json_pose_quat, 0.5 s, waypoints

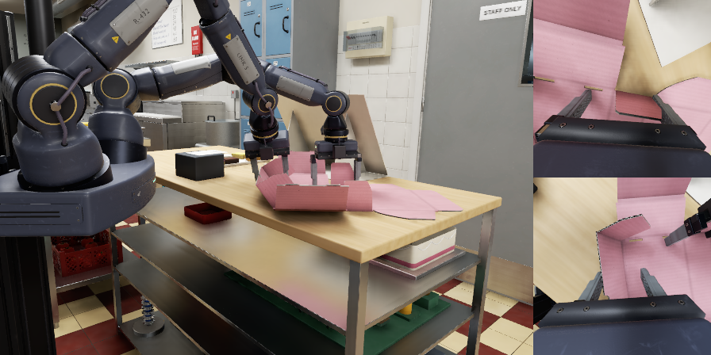R 471 126 893, 16 40 -90, 98 -14 11, 66. L 657 182 857, 4 0 -100, 100 5 4, 109. Base. Camera 400 -917 1103, 5 98 -20, 100 -5 1
{"right": {"position": [0.471, 0.126, 0.893], "rotation": [0.101, -0.730, -0.647, -0.196], "gripper": 0.066}, "left": {"position": [0.657, 0.182, 0.857], "rotation": [0.015, 0.691, 0.723, 0.013], "gripper": 0.109}, "base": [0.000, 0.000, 0.000]}

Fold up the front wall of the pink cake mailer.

{"right": {"position": [0.514, 0.126, 0.903], "rotation": [0.175, -0.715, -0.650, -0.190], "gripper": 0.065}, "left": {"position": [0.656, 0.182, 0.853], "rotation": [0.017, 0.691, 0.722, 0.015]}}
